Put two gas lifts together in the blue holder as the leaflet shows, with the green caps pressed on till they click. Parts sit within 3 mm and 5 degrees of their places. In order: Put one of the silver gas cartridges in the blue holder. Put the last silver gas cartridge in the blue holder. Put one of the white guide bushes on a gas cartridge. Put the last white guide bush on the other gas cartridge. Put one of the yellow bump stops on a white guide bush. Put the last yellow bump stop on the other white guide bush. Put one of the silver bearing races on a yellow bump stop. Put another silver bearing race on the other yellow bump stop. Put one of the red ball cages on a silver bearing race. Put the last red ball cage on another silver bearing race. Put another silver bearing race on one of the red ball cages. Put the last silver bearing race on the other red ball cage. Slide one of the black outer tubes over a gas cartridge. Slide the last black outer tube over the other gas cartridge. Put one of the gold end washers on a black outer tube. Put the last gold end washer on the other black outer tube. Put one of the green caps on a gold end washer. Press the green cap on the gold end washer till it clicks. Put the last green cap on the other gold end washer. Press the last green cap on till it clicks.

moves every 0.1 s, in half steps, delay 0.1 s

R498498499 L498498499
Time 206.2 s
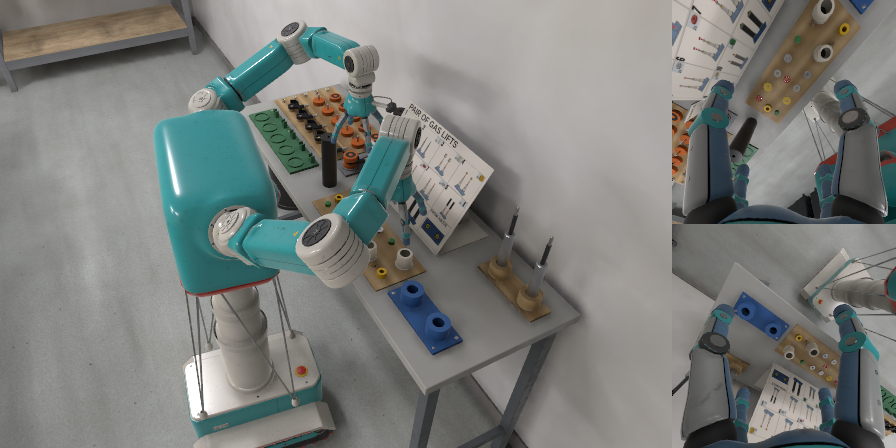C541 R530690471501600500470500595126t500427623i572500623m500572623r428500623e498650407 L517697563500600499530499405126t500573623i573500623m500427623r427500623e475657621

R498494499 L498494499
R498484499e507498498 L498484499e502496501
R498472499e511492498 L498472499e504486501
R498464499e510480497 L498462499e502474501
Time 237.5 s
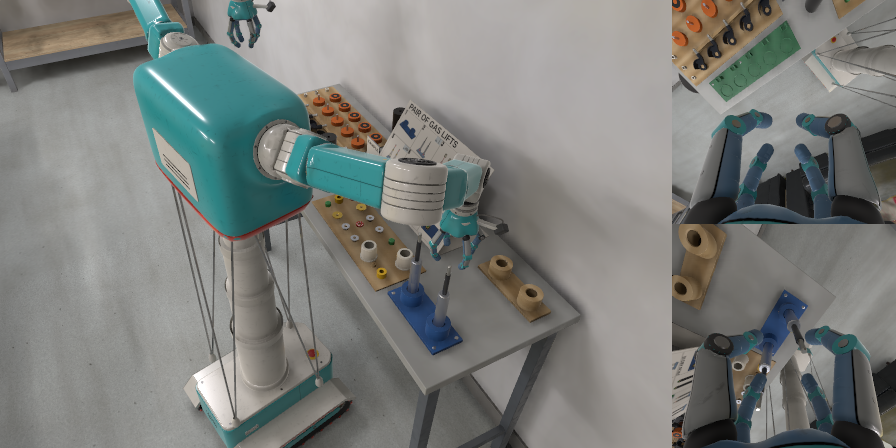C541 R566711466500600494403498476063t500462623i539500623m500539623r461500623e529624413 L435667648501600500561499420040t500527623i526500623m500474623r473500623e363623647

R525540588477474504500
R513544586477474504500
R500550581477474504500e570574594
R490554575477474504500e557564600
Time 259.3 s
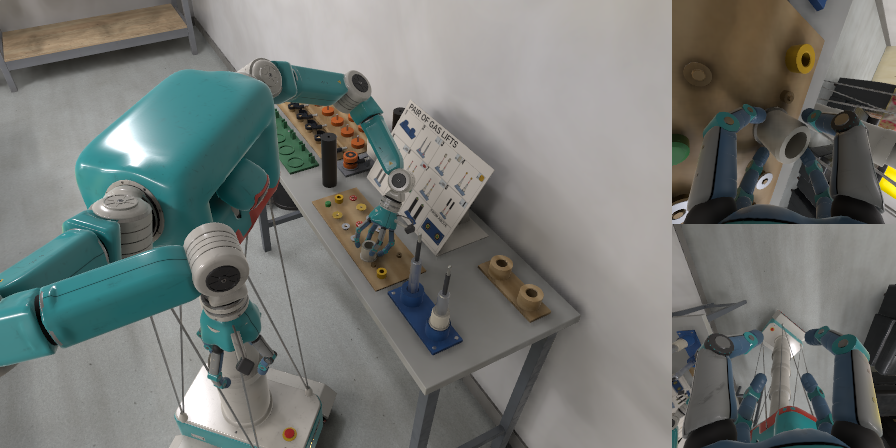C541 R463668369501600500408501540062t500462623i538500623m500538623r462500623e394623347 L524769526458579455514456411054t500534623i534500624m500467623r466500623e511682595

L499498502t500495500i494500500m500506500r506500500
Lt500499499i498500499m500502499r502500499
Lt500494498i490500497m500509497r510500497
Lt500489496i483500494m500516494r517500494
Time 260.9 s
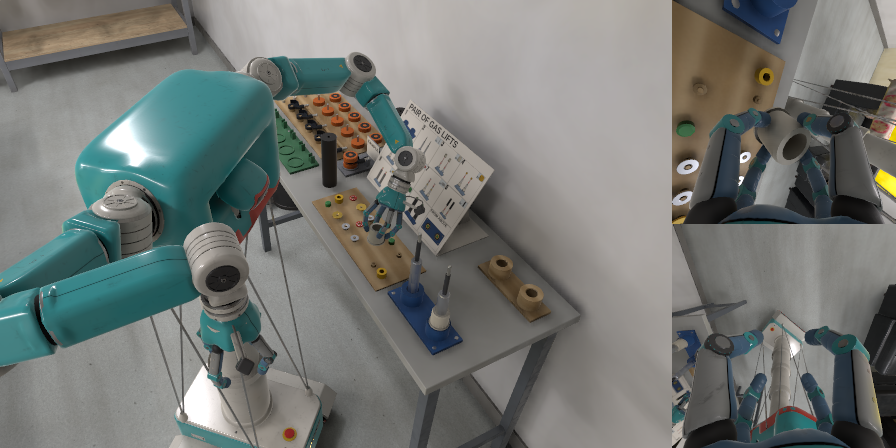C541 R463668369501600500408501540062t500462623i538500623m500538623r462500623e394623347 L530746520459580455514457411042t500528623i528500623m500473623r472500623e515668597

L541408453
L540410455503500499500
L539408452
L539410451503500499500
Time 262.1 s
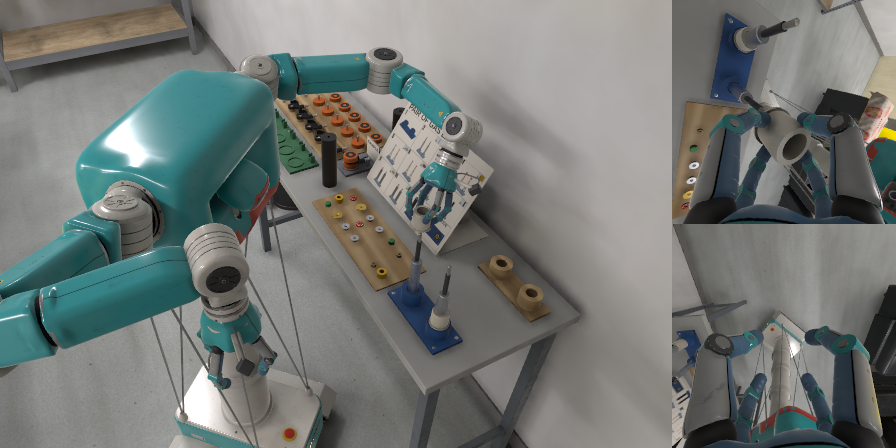C541 R463668369501600500408501540062t500462623i538500623m500538623r462500623e394623347 L550703485461582458513460409042t500528623i528500623m500473623r472500623e531653568

hold
hold
hold
L500522500503500499500
L500550500503500497500
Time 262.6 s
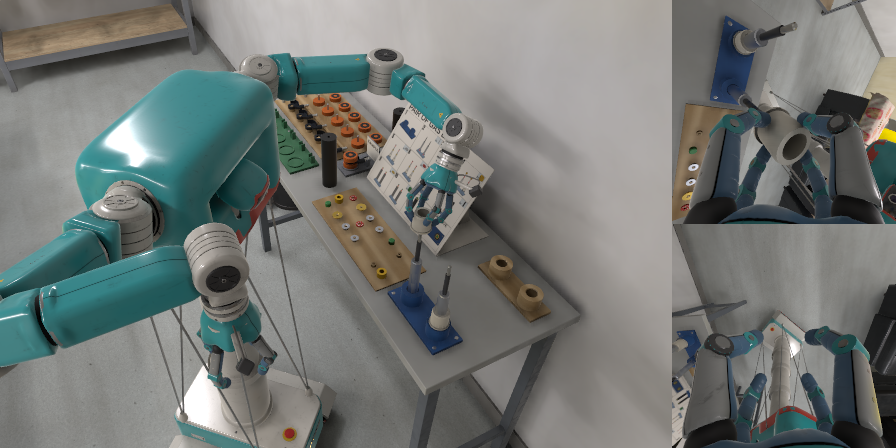C541 R463668369501600500408501540062t500462623i538500623m500538623r462500623e394623347 L550703485462582458513460409042t500528623i528500623m500473623r472500623e531653568

L498576499
L497590501e497540490
L499586502
L500570500
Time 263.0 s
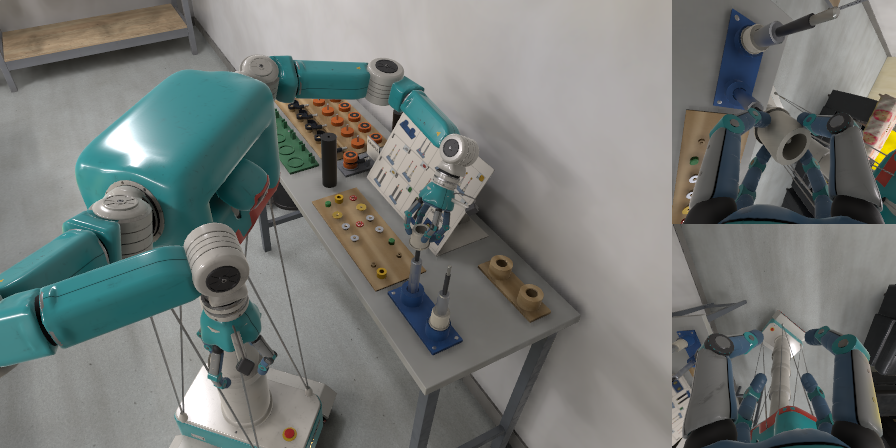C541 R463668369501600500408501540062t500462623i538500623m500538623r462500623e394623347 L551719484462583459513461409042t500528623i528500623m500473623r472500623e531660566

L497550501
L497538501
L499544502
L500562500
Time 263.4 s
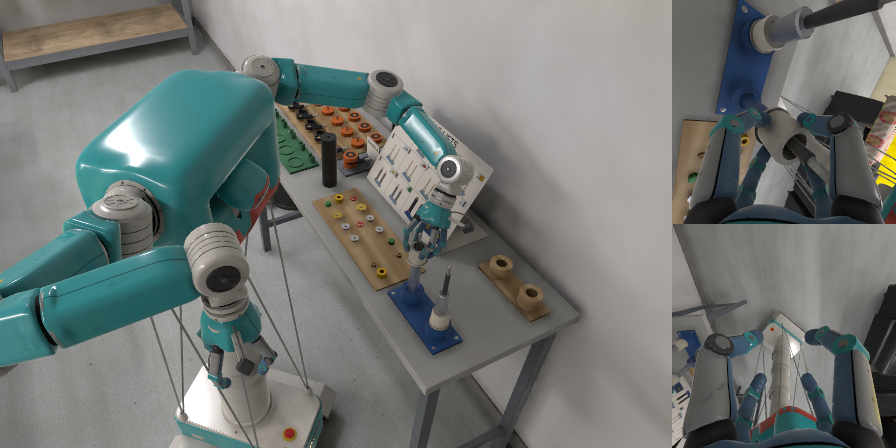C541 R463668369501600500408501540062t500462623i538500623m500538623r462500623e394623347 L551731484463583459512461409042t500528623i528500623m500473623r472500623e530667563

L500578500r517500494
L497588501
L497578501
L498558499
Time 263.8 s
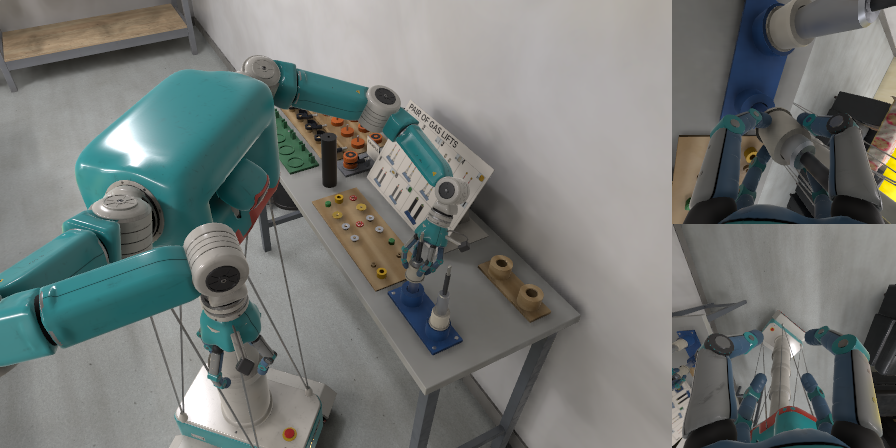C541 R463668369501600500408501540062t500462623i538500623m500538623r462500623e394623347 L551748485463583459513461409041t500528622i527500623m500473623r473500622e528676559

L498536499
L500522500
L499508502
hold
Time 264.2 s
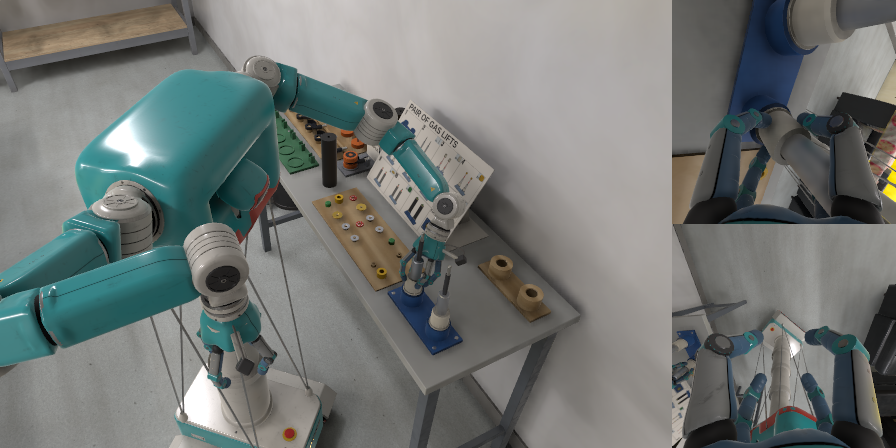C541 R463668369501600500408501540062t500462623i538500623m500538623r462500623e394623347 L551758484463583459513461409041t500528623i527500623m500473623r472500623e526682554

hold
hold
hold
Lt500494498i491500497m500510497r509500497
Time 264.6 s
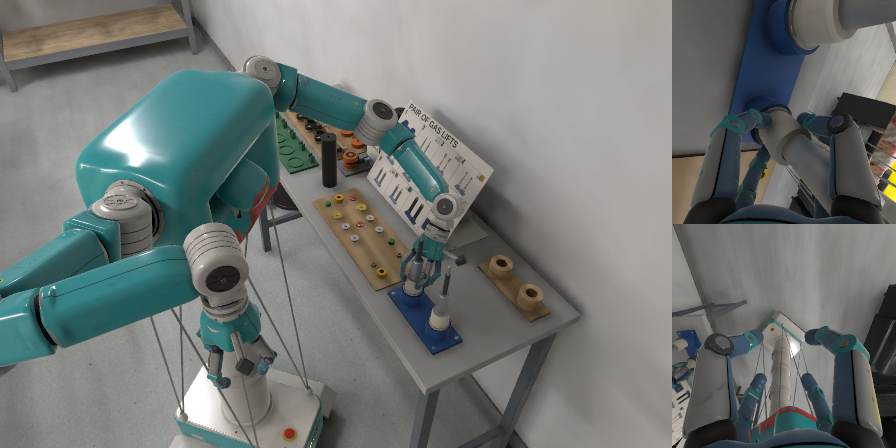C541 R463668369501600500408501540062t500462623i538500623m500538623r462500623e394623347 L551758484463583459513461409041t500528623i527500623m500473623r472500623e526682555

Lt500501500i499500500m500501500r501500500
Lt500502500i501500500m500499500r499500500
Lt500502500i503500500m500497500r498500500
Lt500503500i504500500m500496500r497500500
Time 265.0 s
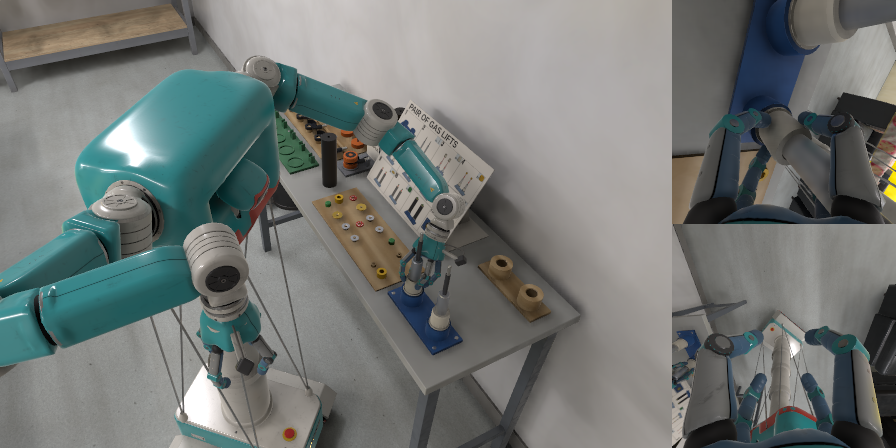C541 R463668369501600500408501540062t500462623i538500623m500538623r462500623e394623347 L551758485463583459513461409044t500530623i528500623m500472623r470500623e526682555

Lt500508500i510500500m500490500r493500500
Lr492500499
Lt500505500r494500500
hold
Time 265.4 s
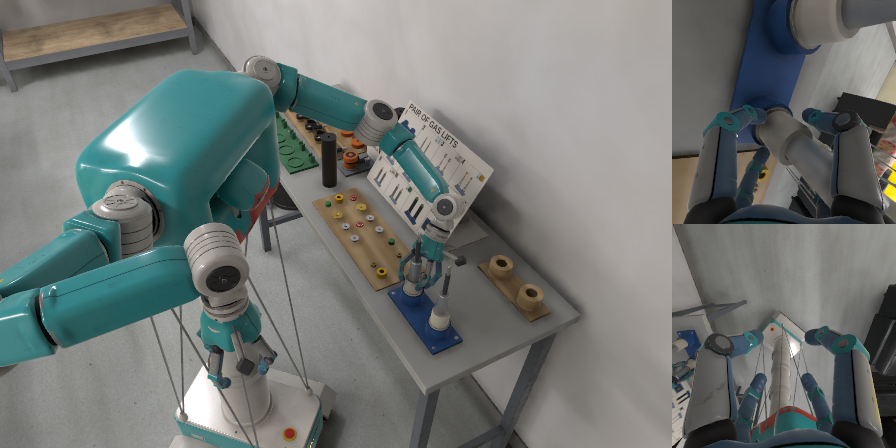C541 R463668369501600500408501540062t500462623i538500623m500538623r462500623e394623347 L551758485463583459513461409058t500536623i535500623m500465623r465500623e526682555

Lr499500500
L502490501
L503474503
L513462516t500492500i492500500m500508500r508500500
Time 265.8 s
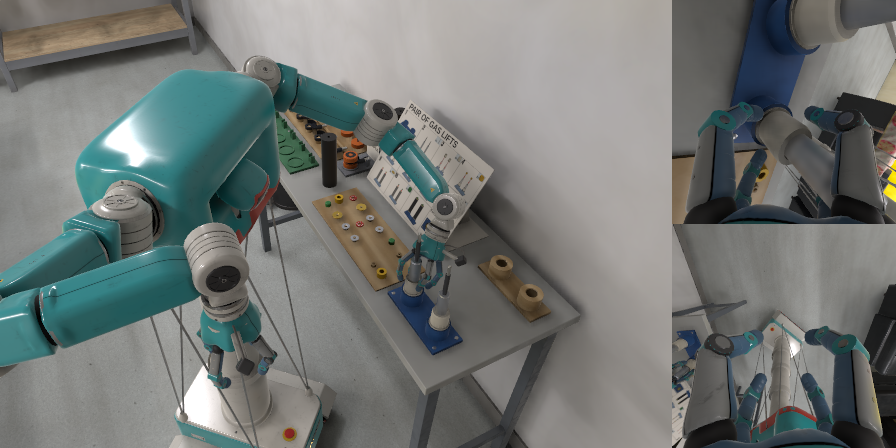C541 R463668369501600500408501540062t500462623i538500623m500538623r462500623e394623347 L551758485463583459513461409063t500538623i538500623m500462623r462500623e526682555

L531460537t500499500i498500500m500503500r503500500
L540462547t500494499i491500498m500510498r510500498
L541466545t500495500i495500500m500505500r505500500
L526476539501504496500t500496500
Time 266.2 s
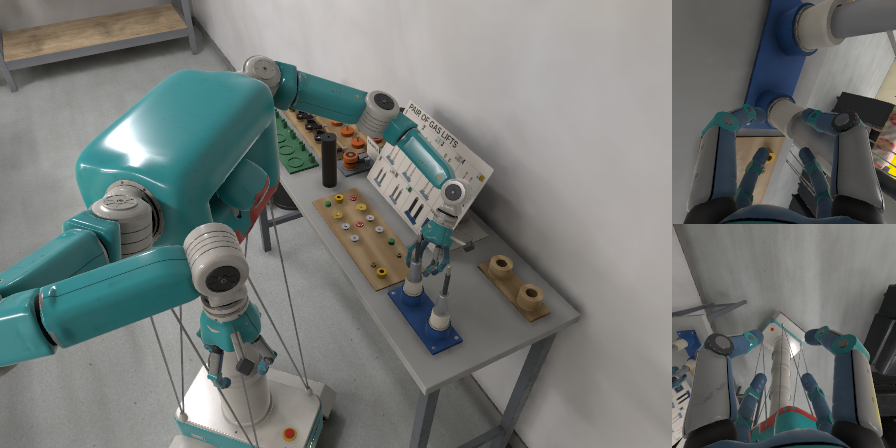C541 R463668369501600500408501540062t500462623i538500623m500538623r462500623e394623347 L557750491463583459513461409055t500534623i534500623m500466623r466500623e528677559

L505490538505508493500t500497501i497500501m500503501r503500501
L484502539509512488500t500497501i496500501m500503501r503500501
L466512545511518483500t500495499i493500498m500507498r507500498
L454516545514522480500t500497500i498500500m500502500r502500500
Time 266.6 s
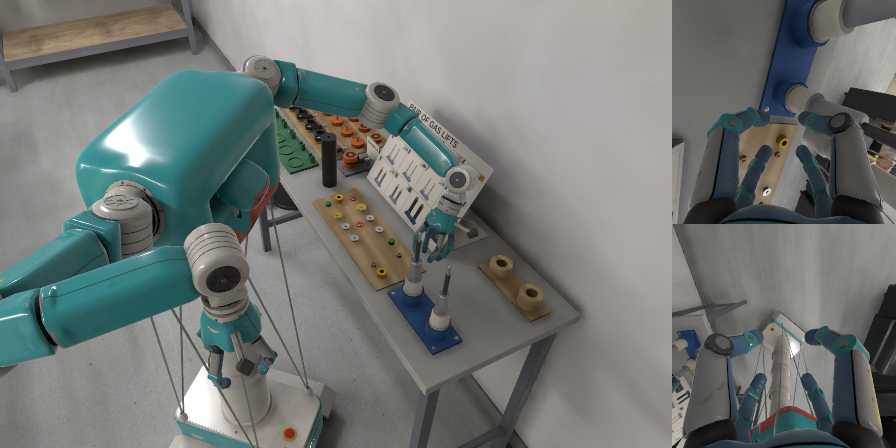C541 R463668369501600500408501540062t500462623i538500623m500538623r462500623e394623347 L559748500465587464506464407045t500529623i529500623m500471623r471500623e528674565

L449516541515524476500t500499500
L447514534515524476500
L445514527515524478500
L442516519515524478500
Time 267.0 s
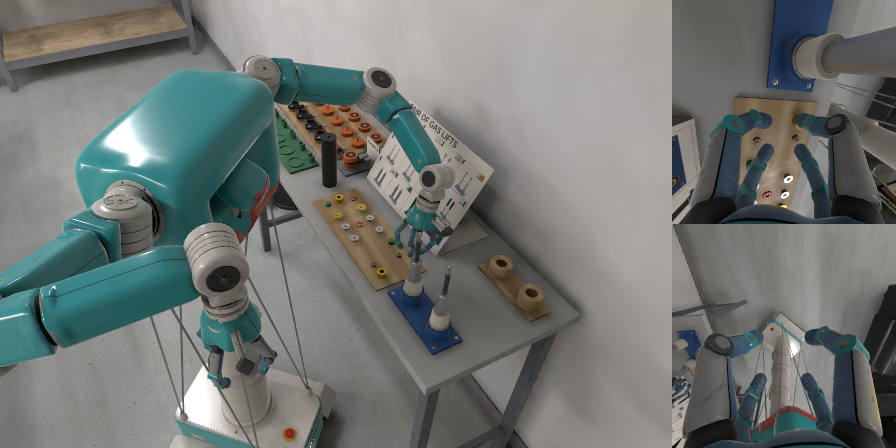C541 R463668369501600500408501540062t500462623i538500623m500538623r462500623e394623347 L549752509476595479484475405040t500527623i526500623m500474623r474500623e527669575

L438520511515524476500
L441522498515522478500e507492486
L449526481512520479500e511504466
L465526472511518483500e508516460
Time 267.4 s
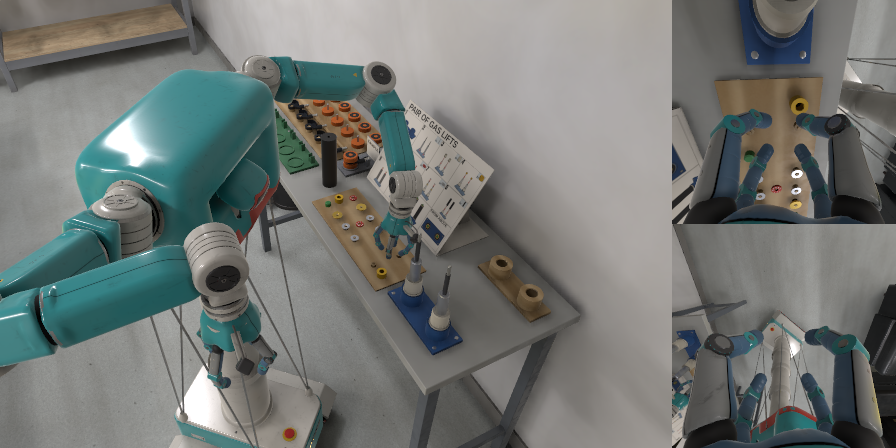C541 R463668369501600500408501540062t500462623i538500623m500538623r462500623e394623347 L536757511491599493464490407040t500527623i527500623m500474623r474500623e527667576

L482522474509512488500
L494516483505506493500
hold
hold
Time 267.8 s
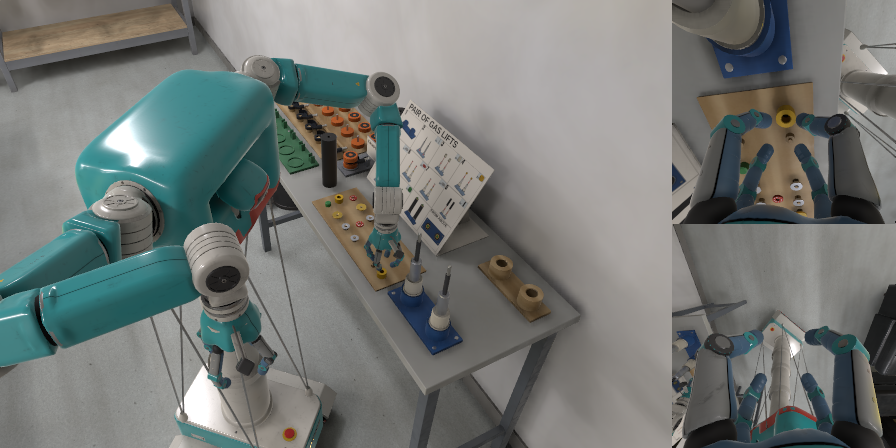C541 R463668369501600500408501540062t500462623i538500623m500538623r462500623e394623347 L532762506500600499455499411040t500527623i527500623m500474623r474500623e528670568

hold
hold
hold
L498512499
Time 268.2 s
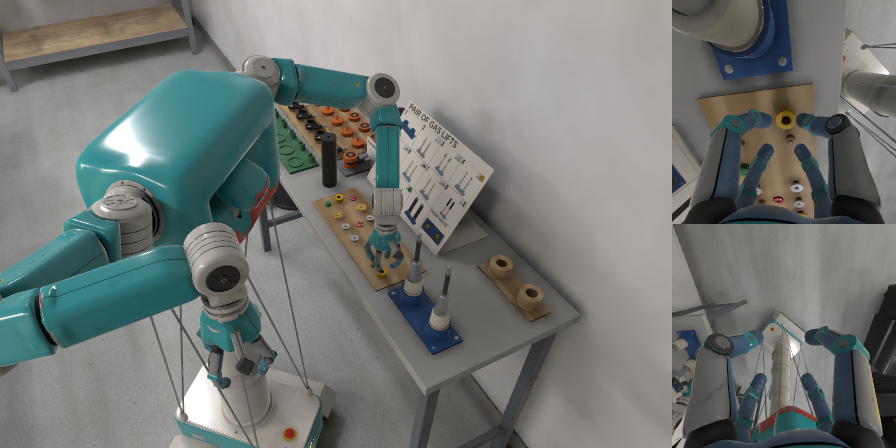C541 R463668369501600500408501540062t500462623i538500623m500538623r462500623e394623347 L532763506500600499455500411040t500527623i527500623m500474623r474500623e528670568

L496526499
L496532499
L497528501t500495500i496500500m500504500r504500500
L497522501m500505500r505500500
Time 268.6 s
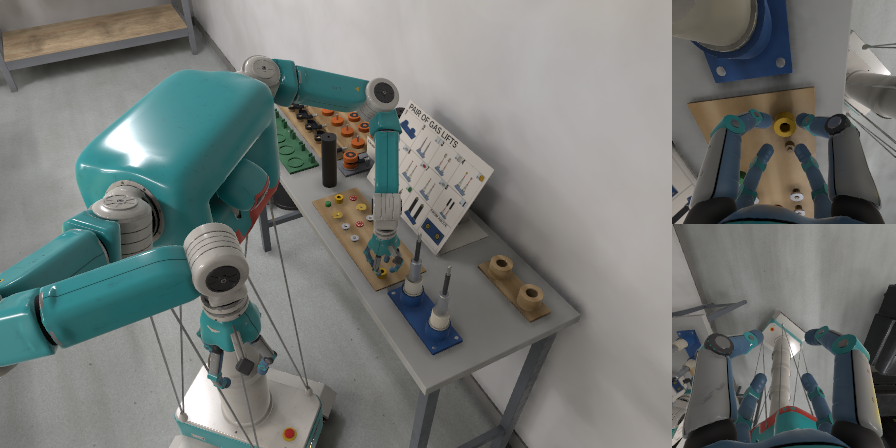C541 R463668369501600500408501540062t500462623i538500623m500538623r462500623e394623347 L532767506500600499455499411040t500527623i527500623m500474623r474500623e528674567

L497514501t500495500i495500500
L499506502t500495500i495500500m500505500r505500500
Lt500495500i495500500m500505500r505500500
L500498500t500495500i495500500m500505500r505500500
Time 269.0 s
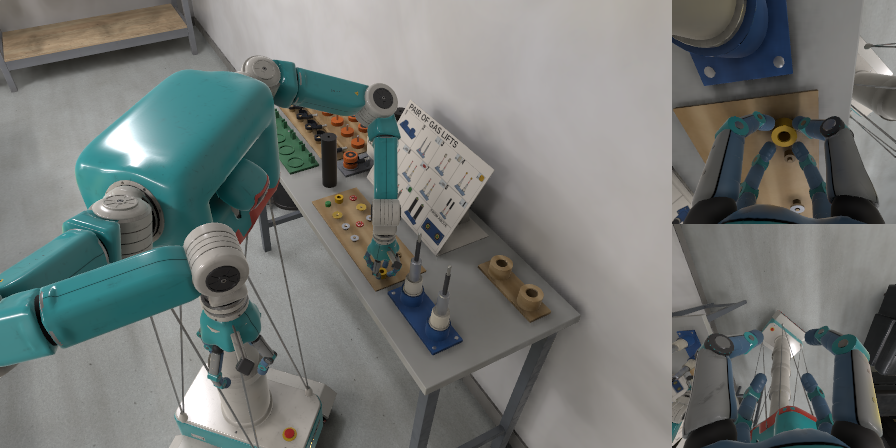C541 R463668369501600500408501540062t500462623i538500623m500538623r462500623e394623347 L531771506500600499455499411030t500521623i522500623m500478623r478500623e527676566

Lt500495500i495500500m500505500r505500500
Lt500499500i495500500m500501500r503500500
Lt500497498i497500498m500504498r504500498
Lt500493496i491500495m500511495r510500495
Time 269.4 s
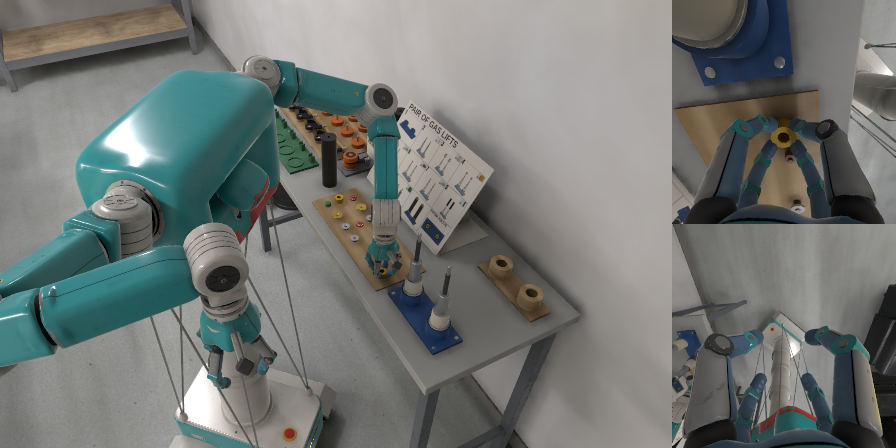C541 R463668369501600500408501540062t500462623i538500623m500538623r462500623e394623347 L531771506500600499455499411023t500517624i518500624m500481624r481500624e527676566

Lt500488494i485500492m500517492r516500492
Lt500488494i484500492m500518491r517500491
hold
L498494499r516500492
L498480499
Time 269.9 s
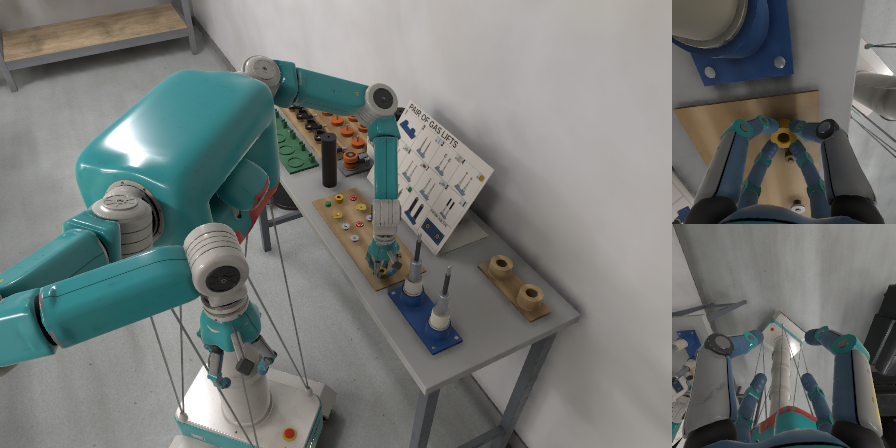C541 R463668369501600500408501540062t500462623i538500623m500538623r462500623e394623347 L532771506500600499455499411021t500516623i517500622m500482623r483500623e527676566

L498460499
L497434490
L496412477
L492406463
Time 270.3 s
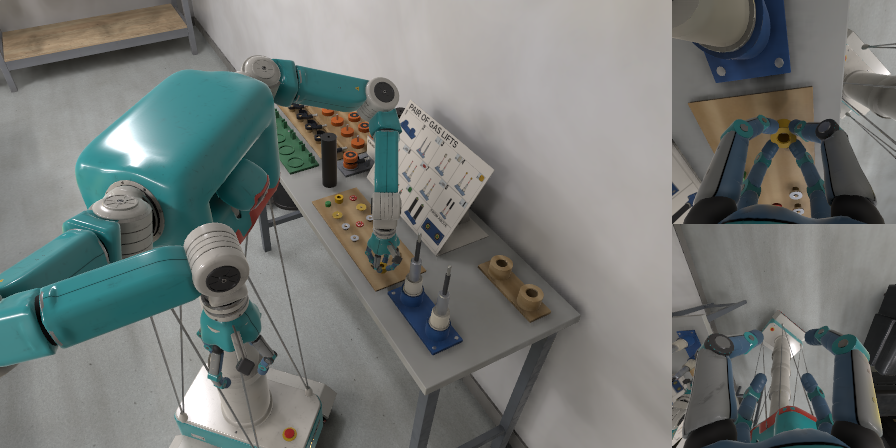C541 R463668369501600500408501540062t500462623i538500623m500538623r462500623e394623347 L531763505500600499455499411021t500516623i517500622m500482623r483500623e528672567

L491408450
L494410440
L500412436
L508414433
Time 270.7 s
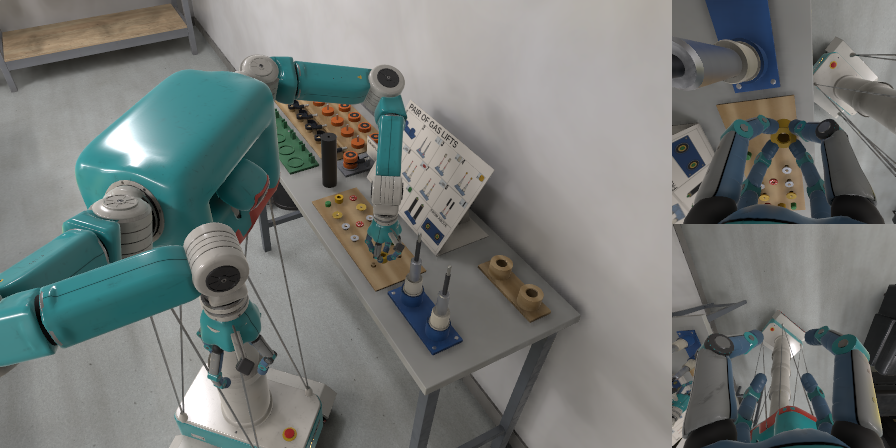C541 R463668369501600500408501540062t500462623i538500623m500538623r462500623e394623347 L530744495500600499455499411021t500516623i517500622m500482623r483500623e531662562

L515416431
L524418434e505454444
L534422436e502456443
L544424439e499464444
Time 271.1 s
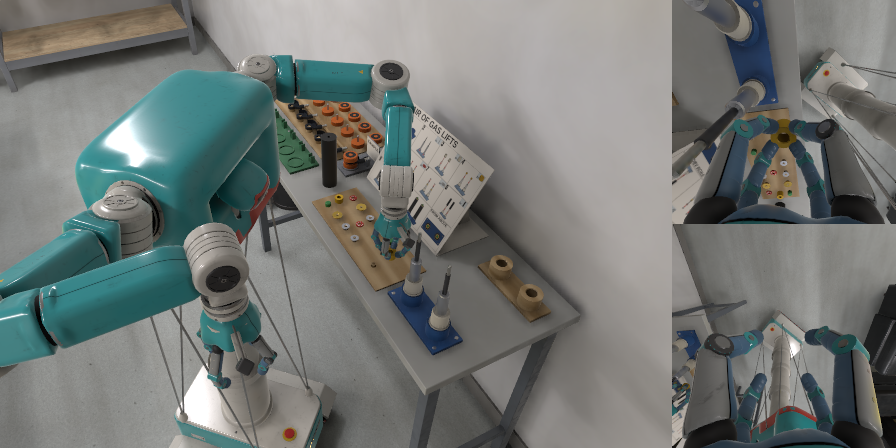C541 R463668369501600500408501540062t500462623i538500623m500538623r462500623e394623347 L533726480500600499454499411021t500516623i517500622m500482623r483500623e533653551

L556428442e497474445
L567438446
L574446448
L574464455
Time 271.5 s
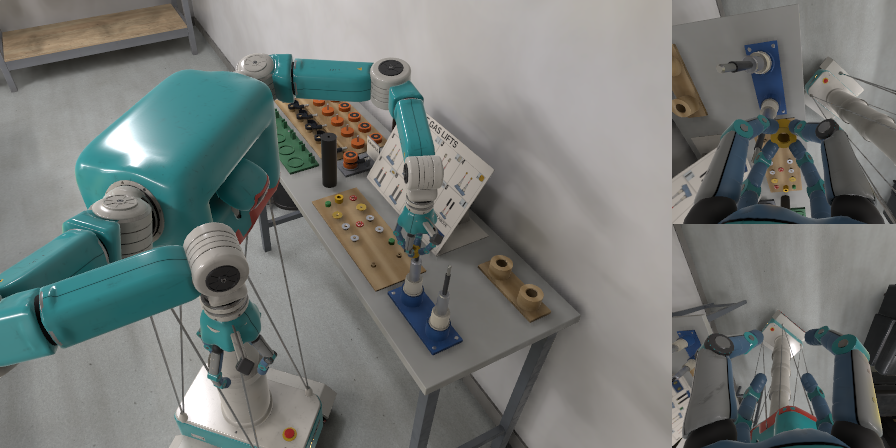C541 R463668369501600500408501540062t500462623i538500623m500538623r462500623e394623347 L545710467500600499454499411021t500516623i517500622m500482623r483500623e532646538

L568476459
L552488470
L533496480
L517500489
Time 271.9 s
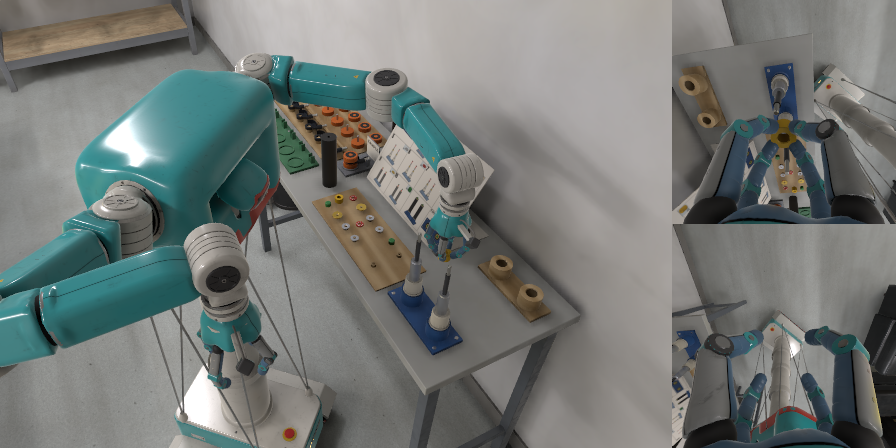C541 R463668369501600500408501540062t500462623i538500623m500538623r462500623e393623347 L560705458500600499454499411021t500516623i517500622m500482623r483500623e529646524

L508498496
hold
hold
hold
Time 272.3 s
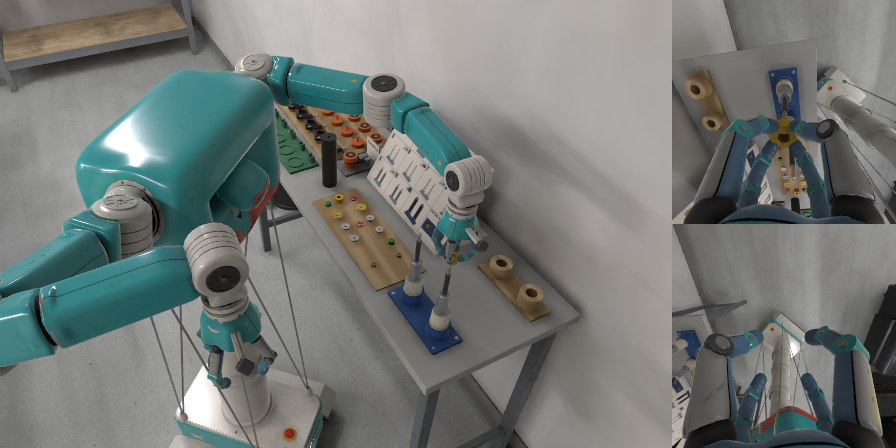C541 R463668369501600500408501540062t500462623i538500623m500538623r462500623e393623347 L562706457500600499454499411021t500516623i517500622m500482623r483500623e527647521

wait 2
L498512499
L496526499
L496532499
L497530501
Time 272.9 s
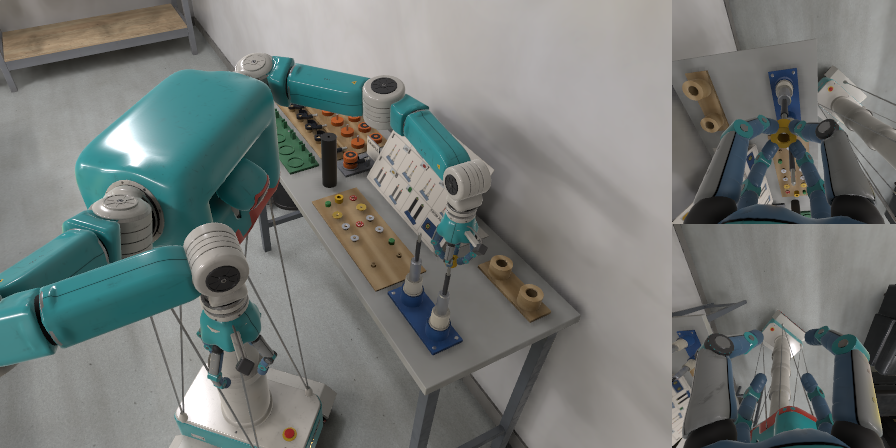C541 R463668369501600500408501540062t500462623i538500623m500538623r462500623e393623347 L562709456500600499454499411021t500516623i517500622m500482623r483500623e527648520

L499528502
L497526501
L498524499
L498524499
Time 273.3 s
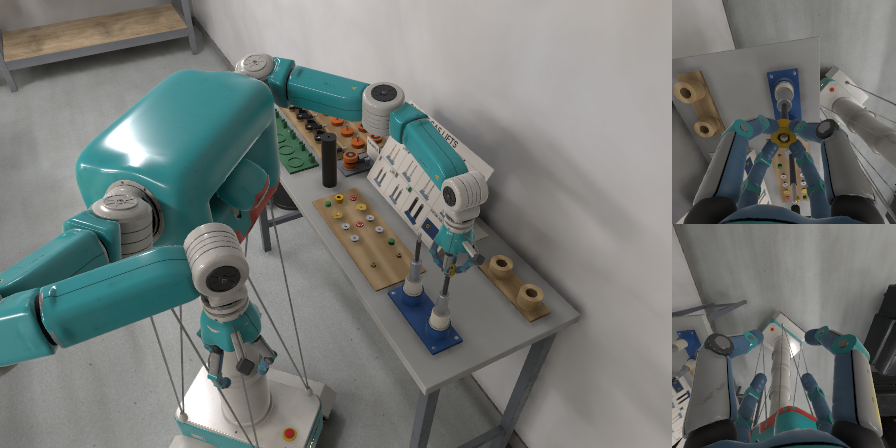C541 R463668369501600500408501540062t500462623i538500623m500538623r462500623e393623347 L562716457500600499454500411021t500516623i517500622m500482623r483500623e527652520

L497536501
L499552502
L500554500
L497546501
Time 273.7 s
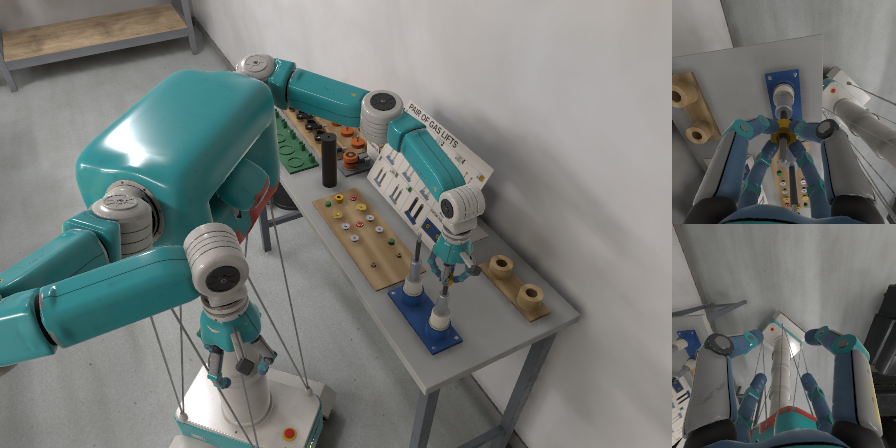C541 R463668369501600500408501540062t500462623i538500623m500538623r462500623e393623347 L562724456500600499454499411021t500516623i517500622m500482623r483500623e526657518

L497532501
L497520501
L500506500
hold
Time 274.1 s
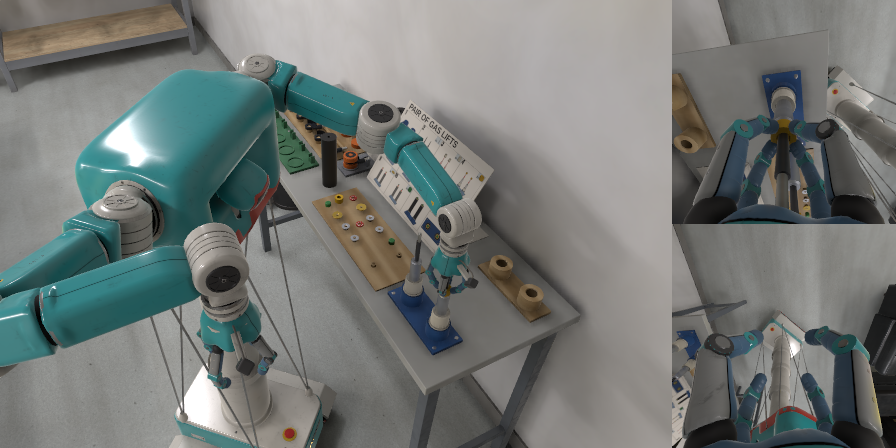C541 R463668369501600500408501540062t500462623i538500623m500538623r462500623e393623347 L562733457500600499455499411021t500516623i517500622m500482623r483500623e524662517

hold
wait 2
Lt500494498i492500497m500509496r508500497
Lt500501500i499500500m500501500r501500500
L497498501t500502500i501500500m500499500r499500500
